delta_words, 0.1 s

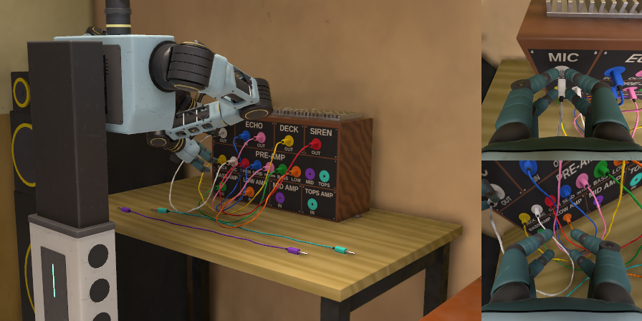R -104 341 1886, 59 49 64, 50 41 -76, 24, tips 19 -20 131, 19 20 131, -19 20 131, -19 -20 131. L -87 262 2064, 55 55 62, 75 0 -66, 6, tips 18 11 131, 19 -11 131, -19 -12 131, -19 12 131. Base. Camera 511, 0 18 98, 100 0 0

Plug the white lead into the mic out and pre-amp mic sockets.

R right 0 close 1i500500500m500500500r500500500 L right 6 up 2 away 7 tipaway 3 tipright 3i500500500m500528484r500473485
